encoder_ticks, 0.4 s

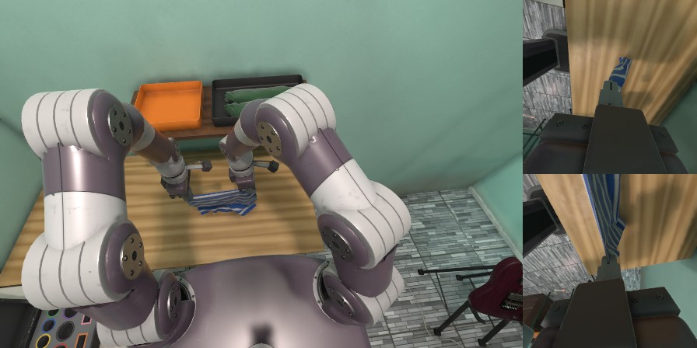R joints -32 24 27 95 -11 38 -49, 393 -9 990, 0 -13 -99, 100 -1 0, 2. L joints 1 13 34 106 0 26 89, 388 196 987, -1 0 -100, 100 0 -1, 1. Torso joints 780. Base. Head -6 56. Camera 13 -6 1644, 55 -6 -83, -10 -100 0
1681,2327,2359,3125,1927,2478,1494,2,2062,2199,2440,3256,2050,2350,3059,1,780,0,0,2048,1984,2687

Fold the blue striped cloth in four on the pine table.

1646,2306,2408,3180,1910,2400,1552,4,2065,2178,2494,3319,2045,2255,3061,0,780,0,0,2048,1985,2686
